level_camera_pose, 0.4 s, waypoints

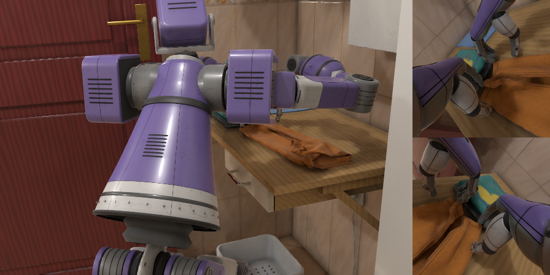R 214 443 1475, -1 100 1, -68 -2 74, 42, tips 15 18 124, 21 76 125, 4 76 125, -12 76 122. L 114 443 1434, 2 100 4, -29 4 -95, 42, tips 15 -18 124, 21 -76 125, 4 -76 125, -13 -76 121. Base. Camera 1268, -2 33 94, 100 5 0
R553611619499600501432498574042t500500500i500500500m500500500r500500500 L528611609502600504471504405042t500500500i500500500m500500500r500500500 B500500500

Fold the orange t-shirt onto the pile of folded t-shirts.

R554617618499600501432498574043 L530617608501600503470503405043
